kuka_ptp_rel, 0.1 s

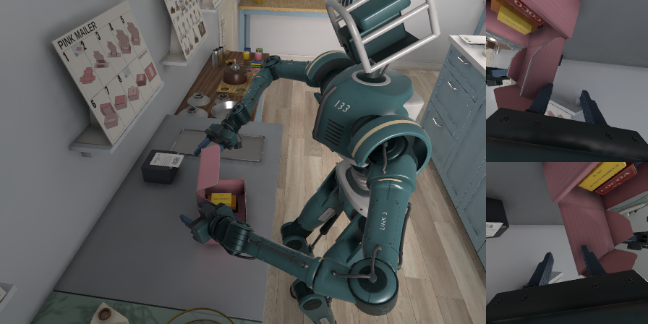R joints 64 61 -89 120 7 -19 70, 500 -113 176, 68 64 -35, -67 74 5, 53. L joints 53 61 -70 104 115 -18 -44, 533 152 178, 54 -76 -35, 80 60 -6, 53. Torso joints 419. Base. Camera 466 807 869, -9 -78 -62, -99 11 0

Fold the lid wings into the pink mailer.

R: PTP_REL {A1 3.96, A2 -0.38, A3 -4.10, A4 -2.38, A5 2.74, A6 5.33, A7 -2.07}
R: GRIP(53.8)
L: PTP_REL {A1 -1.71, A2 -1.77, A3 3.19, A4 -2.66, A5 3.74, A6 -4.83, A7 -5.56}
L: GRIP(53.7)
